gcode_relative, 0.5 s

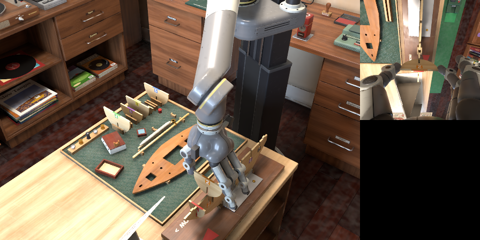R 521 575 1023, 0 3 -100, -38 92 3, 92, tips 0 -60 176, 30 95 176, 0 55 178, -30 97 176. Base. Camera 888 1158 1806, -34 -69 -64, -89 46 -2

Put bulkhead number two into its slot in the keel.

G91 G1 X0.1 Y0.0 Z-5.9 A0.0 B0.0 C0.0 S77.0
